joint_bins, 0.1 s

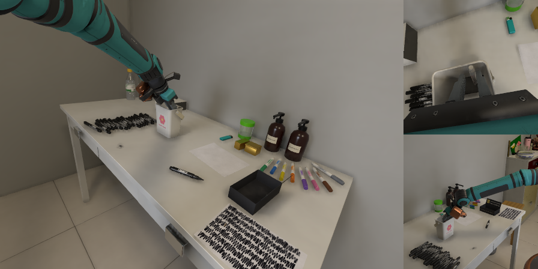R joints 8 13 97 -29 41 -125, 866 -189 127, 45 -39 -81, -71 -71 -5, 25. Camera 22 -279 387, 91 -6 -40, -1 -99 11

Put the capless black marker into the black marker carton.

128 124 127 132 132 126 57
